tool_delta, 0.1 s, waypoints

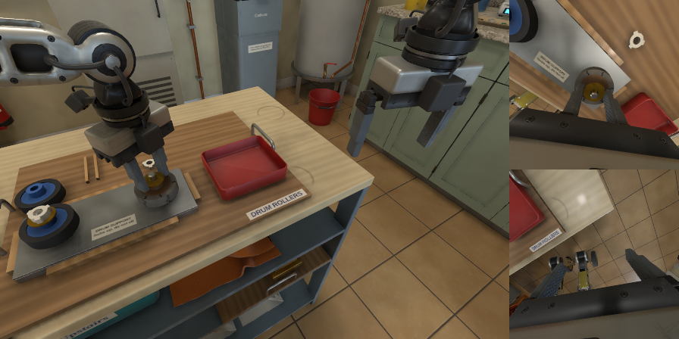R 207 224 299, 0 100 0, 98 0 19, 110. L -182 308 310, 1 100 0, 52 0 85, 37. Base. Camera 387, 0 68 73, 100 0 0

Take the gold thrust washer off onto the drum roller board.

R500501500 L502501477499499500490 B500500500
